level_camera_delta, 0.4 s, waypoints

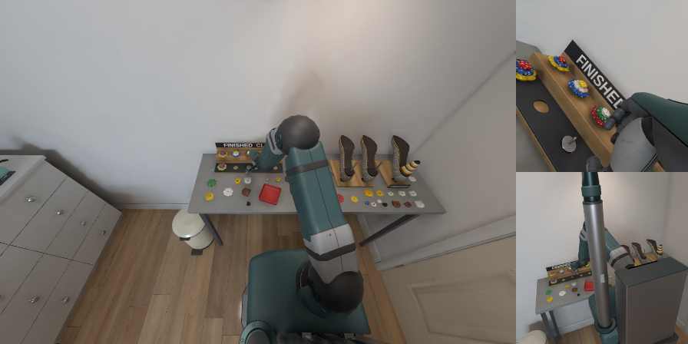R -26 743 641, -8 96 25, -29 -26 92, 28, tips 16 18 109, 15 78 110, 7 44 74. Base. Camera 802, 0 79 61, 100 0 0

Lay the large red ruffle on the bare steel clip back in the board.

R633495441493528504506t500495500i499503501m500500500 B500500500
